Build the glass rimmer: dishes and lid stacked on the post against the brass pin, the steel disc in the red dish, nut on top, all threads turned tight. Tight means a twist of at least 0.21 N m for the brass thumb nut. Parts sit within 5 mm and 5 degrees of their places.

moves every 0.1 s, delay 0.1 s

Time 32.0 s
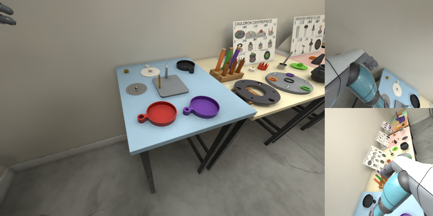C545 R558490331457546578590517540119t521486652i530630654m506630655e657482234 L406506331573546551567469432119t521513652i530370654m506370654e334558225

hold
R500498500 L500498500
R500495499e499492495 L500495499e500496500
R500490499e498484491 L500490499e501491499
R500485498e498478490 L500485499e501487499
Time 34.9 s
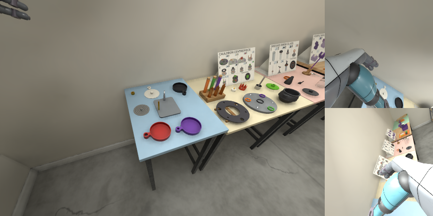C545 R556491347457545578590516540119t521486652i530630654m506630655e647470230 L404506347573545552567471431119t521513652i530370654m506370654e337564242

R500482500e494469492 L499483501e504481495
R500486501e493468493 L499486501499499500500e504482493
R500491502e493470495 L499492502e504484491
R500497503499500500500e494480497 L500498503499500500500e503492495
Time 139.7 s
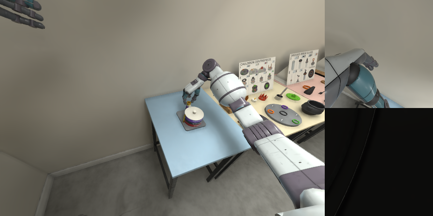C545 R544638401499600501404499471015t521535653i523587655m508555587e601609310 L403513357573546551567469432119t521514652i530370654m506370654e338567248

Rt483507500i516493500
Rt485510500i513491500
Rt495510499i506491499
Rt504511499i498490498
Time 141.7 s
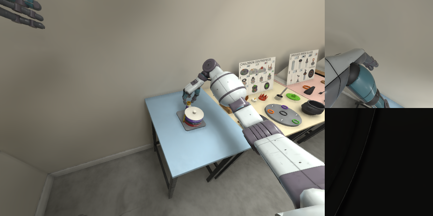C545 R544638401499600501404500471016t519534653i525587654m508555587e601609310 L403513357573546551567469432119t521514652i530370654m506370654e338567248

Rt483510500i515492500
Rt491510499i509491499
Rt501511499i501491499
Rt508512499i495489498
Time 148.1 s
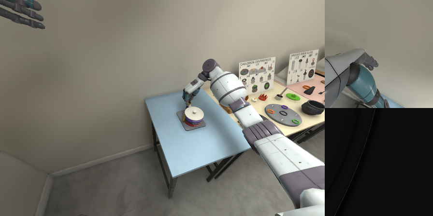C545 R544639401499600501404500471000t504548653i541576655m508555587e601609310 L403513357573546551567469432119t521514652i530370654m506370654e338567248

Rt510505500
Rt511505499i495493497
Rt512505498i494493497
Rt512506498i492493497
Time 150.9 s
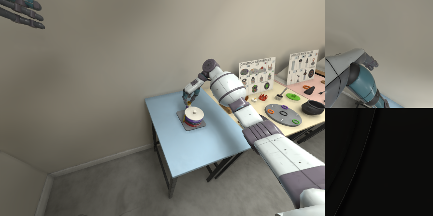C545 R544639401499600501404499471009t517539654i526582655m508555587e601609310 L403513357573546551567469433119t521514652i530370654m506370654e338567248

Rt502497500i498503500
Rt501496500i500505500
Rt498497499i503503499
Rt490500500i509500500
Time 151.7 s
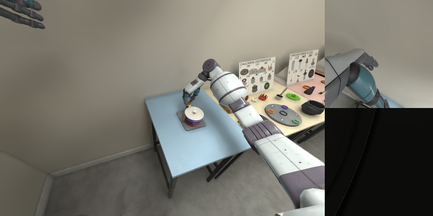C545 R544639401499600501404500471010t505539654i539582655m508555587e601609310 L403513357573546551567469433119t521514652i530370654m506370654e338567248

Rt508512499i495489498
Rt510511499i493488497
Rt510505500i495492498
Rt510505500i495492498
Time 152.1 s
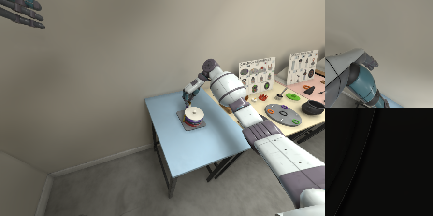C545 R544639401499600501404500471000t504548653i539576655m508555587e601609310 L403513357573546551567469432119t521514652i530370654m506370654e338567248

Rt511504499i494493497
Rt512505499i493493497
Rt513506498i492492497
Rt513507497i492492497
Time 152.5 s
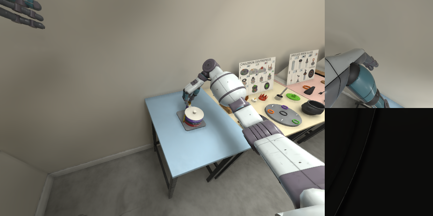C545 R544639401499600501404499471004t509543653i534580655m508555587e601609310 L403513357573546551567469432119t521514652i530370654m506370654e338567248

Rt513509497i493491497
Rt511510497i495490497
R500500500t509511496
Rt503498500i498502500
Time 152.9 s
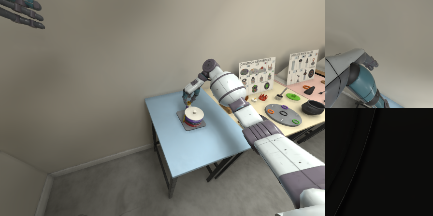C545 R544639401499600501404499471010t519539654i524583655m508555587e601609310 L403513357573546551567469433119t521514652i530370654m506370654e338567248

Rt501496500i499505500
Rt500496500i501505500
Rt493498500i506502500
Rt486503500i513497500
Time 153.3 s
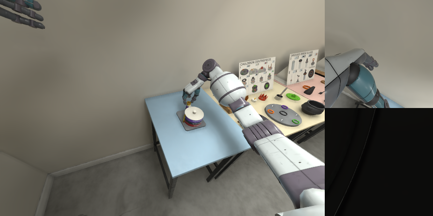C545 R544639401499600501404500471015t521535653i523587655m508555587e601609310 L403513357573546551567469432119t521514652i530370654m506370654e338567248

Rt483508500i516492500
Rt488510499i512491499
Rt496510499i504491499
Rt505511499i497490498
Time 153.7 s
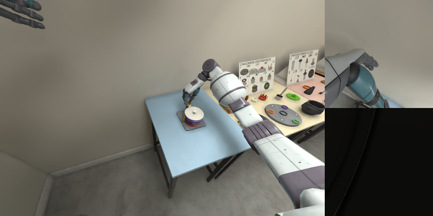C545 R544639401499600501404500471004t502543653i542579654m508555587e601609310 L403513357573546551567469433119t521514652i530370654m506370654e338567248

Rt510512499i494488498
Rt510506500i494491498
Rt510505500i495492498
Rt510505499i494493497
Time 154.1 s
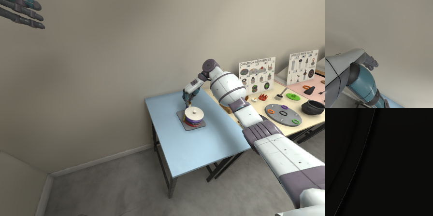C545 R543639401499600501404500471000t505547653i539576655m508555587e601609311 L403513357573546551567469432119t521514652i530370654m506370654e338567248

R501501500t511505499i493493497
Rt512506498i493493497
Rt513507497i493492497
Rt513508497i493491497
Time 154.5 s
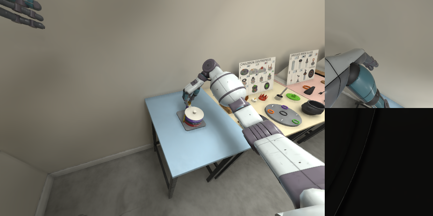C545 R544639401499600501404499471005t511542653i533581655m508555587e601609310 L403513357573546551567469432119t521514652i530370654m506370654e338567248

Rt512510497i493490497
Rt511511497
Rt505499500i497501500
Rt502497499i499504500
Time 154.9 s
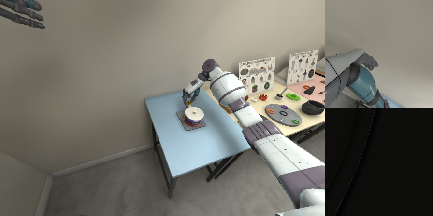C545 R544639401499600501404499471010t520538654i523583655m508555587e601609310 L403513357573546551567469433119t521514652i530370654m506370654e338567248

Rt501496499i500505500
Rt496497500i504503500
Rt489501500i511499500
Rt484506500i516494500
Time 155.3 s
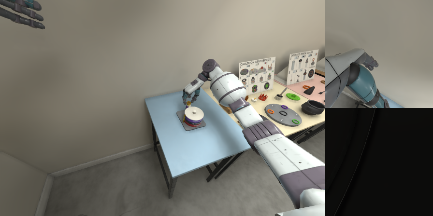C545 R544639401499600501404500471016t520535653i524587655m508555587e601609310 L403513357573546551567469432119t521514652i530370654m506370654e338567248

Rt485510500i515491500
Rt492510500i507491500
Rt502511500i499490499
Rt509512499i494489497
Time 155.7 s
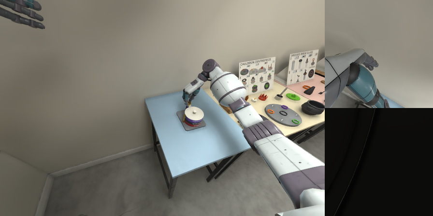C545 R544639401499600501404500471002t501544653i542577655m508555587e601609310 L403513357573546551567469432119t521514652i530370654m506370654e338567248

Rt510512499i494489497
Rt510507500i495493498
Rt510505499i494493497
Rt511505499i494493497
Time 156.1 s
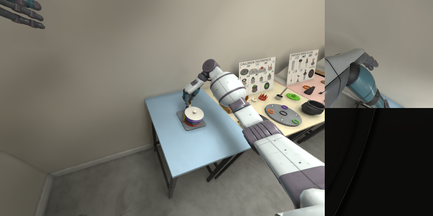C545 R544639401499600501404500471000t505547654i539576655m508555587e601609310 L403513357573546551567469432119t521514652i530370654m506370654e338567248

Rt511506498i493493497 L500500500
Rt512507497i493492497
Rt512508497i492492497
Rt512510497i493491497
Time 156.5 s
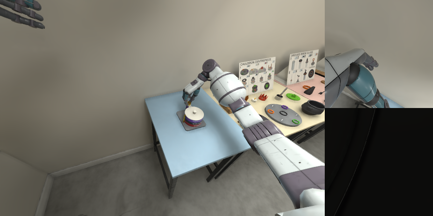C545 R544639401499600501404499471007t513541654i531581655m508555587e601609310 L403513357573546551567469433119t521514652i530370654m506370654e338567248

Rt511511496i495490497
hold
Rt502498499i498503500
Rt500496500i499505500
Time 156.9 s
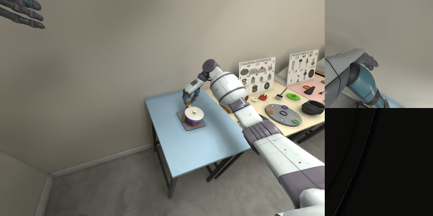C545 R544639401499600501404499471010t520538653i524582655m508555587e601609310 L403513357573546551567469433119t521514652i530370654m506370654e338567248

Rt498496500i501505500
Rt492499500i508501500
Rt485504500i514496500
Rt483509500i516492500
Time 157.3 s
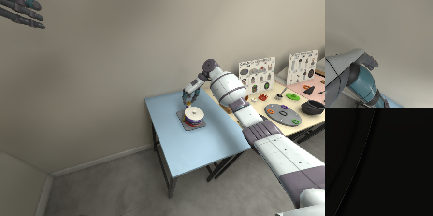C545 R544639401499600501404500471016t515535653i529587655m508555587e601609310 L403513357573546551567469432119t521514652i530370654m506370654e338567249

Rt489510500i511491500
Rt499510499i503491499
Rt507512499i496489498
Rt510513499i493488497
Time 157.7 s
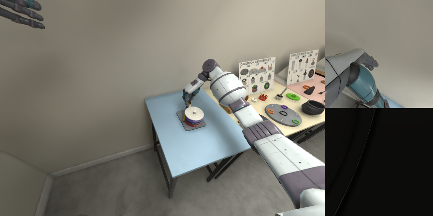C545 R544639401499600501404500471000t503546653i541576655m508556587e601609310 L403513357573546551567469432119t521514652i530370654m506370654e338567248

Rt509506500i494492498
Rt510505500i495493498
Rt511505499i495493497
Rt511506498i493493497
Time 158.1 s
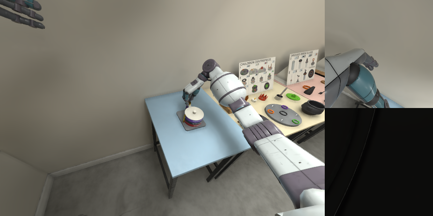C545 R544639401499600501404500471000t506546654i538576655m508555587e601609310 L403513357573546551567469432119t521514652i530370654m506370654e338567249

Rt512506498i492493497
Rt513507497i492492497
Rt513509497i493491497
Rt512511497i494490497
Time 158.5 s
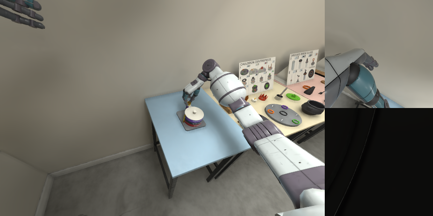C545 R544639401499600501404499471007t513541654i530581655m508555587e601609310 L403513357573546551567469432119t521514652i530370654m506370654e338567248

Rt510512496
Rt503499499i497502500
Rt501496499i499505500
Rt500496500i501505500
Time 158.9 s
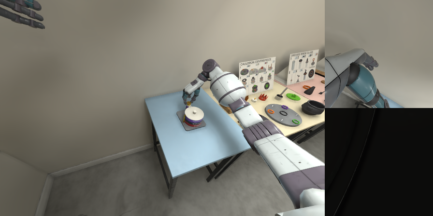C545 R544639401499600501404499471011t521538653i523583655m508555587e601609310 L403513357573546551567469433119t521514652i530370654m506370654e338567248

Rt495498500i506502500
Rt488502500i512498500
Rt483507500i516493500
Rt485510500i513491500
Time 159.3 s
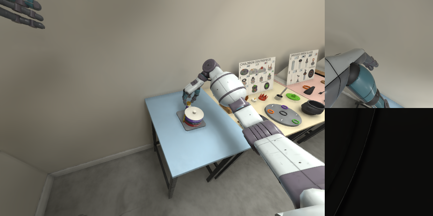C545 R544639401499600501404500471015t515535653i530587655m508555587e601609310 L403513357573546551567469432119t521514652i530370654m506370654e338567249

Rt494510499i506491499
R500500500t504511499i498490498
Rt510512499i494489497
Rt511507500i494492498
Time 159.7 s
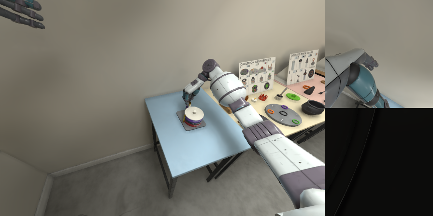C545 R544639401499600501404500471000t503547653i541576654m508555587e601609310 L403513357573546551567469432119t521514652i530370654m506370654e338567248

hold
Rt510505500i494493498
Rt511505499i494493497
Rt512505498i493493497
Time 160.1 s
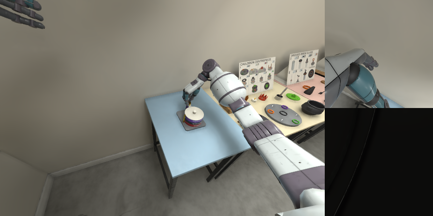C545 R544639401499600501404500471000t506546653i538577655m508555587e601609310 L403513357573546551567469432119t521514652i530370654m506370654e338567248

Rt513507498i492492497
Rt513508497i492492497
Rt513510497i494491497
Rt511511496i495490497
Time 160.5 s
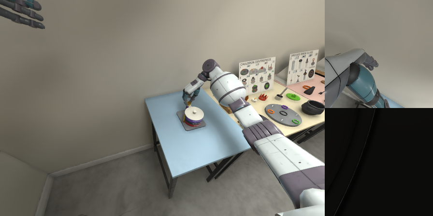C545 R544639401499600501404500471008t514540654i529582655m508555587e601609310 L403513357573546551567469433119t521514652i530370654m506370654e338567248

Rt505499500i496501500
Rt503497500i499503500
Rt501495500i500505500
Rt498497500i503503500
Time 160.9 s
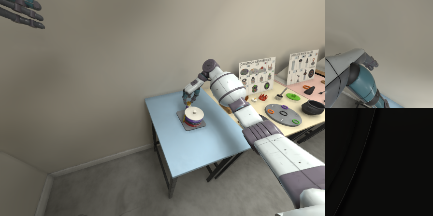C545 R544639401499600501404499471012t520537654i523585655m508555587e601609310 L403513357573546551567469433119t521514652i530370654m506370654e338567248

Rt490500500i509500500
Rt484505500i515495500
Rt484509500i516491500
Rt491510499i509491499
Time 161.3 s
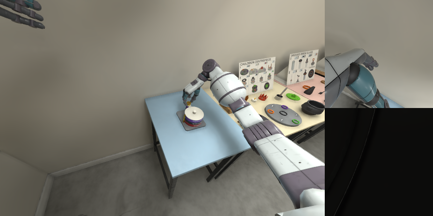C545 R544639401499600501404500471014t511536654i533586655m508555587e601609310 L403513357573546551567469432119t521514652i530370654m506370654e338567248

Rt500511499i500491499
Rt508512499i495489498
Rt510511499i494489497
Rt510506500i495492498
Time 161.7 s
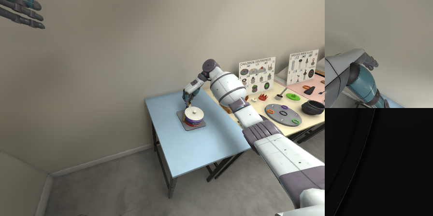C545 R544639401499600501404500471000t504548653i540576655m508555587e601609310 L403513357573546551567469432119t521514652i530370654m506370654e338567248

Rt510505500i495493498
Rt511505499i494493497
Rt512505498i493493497
Rt513506498i492493497
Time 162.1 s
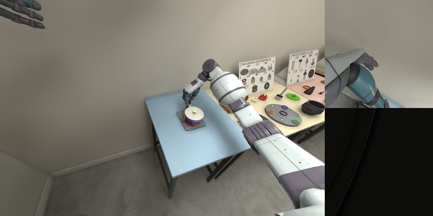C545 R544639401499600501404500471001t507545653i537577655m508555587e601609310 L403513357573546551567469432119t521514652i530370654m506370654e338567248

Rt513508497i492492497
Rt513509497i493491497
Rt512510497i495490497
hold
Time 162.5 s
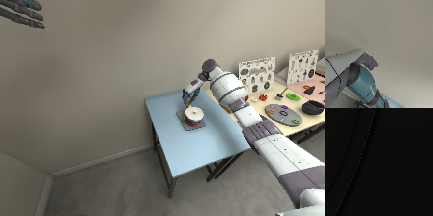C545 R544639401499600501404499471008t515540653i527582655m508555587e601609310 L403513357573546551567469433119t521514652i530370654m506370654e338567248

Rt504498500i498502500
Rt502495500i499505500
Rt501496500i501505500
Rt494498500i506502500
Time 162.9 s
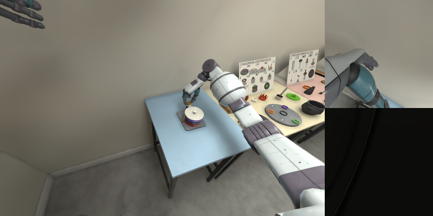C545 R544639401499600501404500471014t520536653i523586655m508555587e601609310 L403513357573546551567469432119t521514652i530370654m506370654e338567248

Rt487503500i513497500
Rt483508500i516492500
Rt487510499i512491499
Rt496510499i504491499
